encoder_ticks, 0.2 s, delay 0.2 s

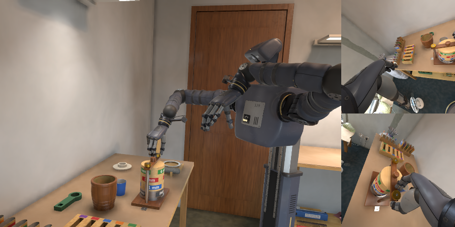R joints 90 63 -104 120 60 -48 40, 486 -203 190, 0 -1 -100, 88 48 -1, 39, tips 15 19 125, 23 73 125, 6 73 125, -10 41 63, -22 40 56. L joints 115 50 -88 136 80 -91 85, 401 143 383, 0 0 -100, -100 0 0, 96, tips 15 12 123, 21 -106 124, 4 -106 125, -13 -107 122, -28 -104 102. Torso joints 748. Base. Camera 914 846 528, -42 -90 -12, -91 42 4
3078,2765,865,3417,2734,1500,2506,39,15,19,125,23,73,125,6,73,125,-10,41,63,-22,40,56,3359,2620,1049,3591,2963,1017,3018,96,15,12,123,21,-106,124,4,-106,125,-13,-107,122,-28,-104,102,748,0,0,2048

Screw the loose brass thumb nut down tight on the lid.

3076,2757,876,3284,3174,1556,1814,38,15,20,125,23,73,125,6,73,125,-10,41,66,-22,40,58,3358,2621,1049,3590,2962,1018,3016,96,15,12,123,21,-106,124,4,-106,125,-13,-107,122,-28,-104,102,747,0,0,2048
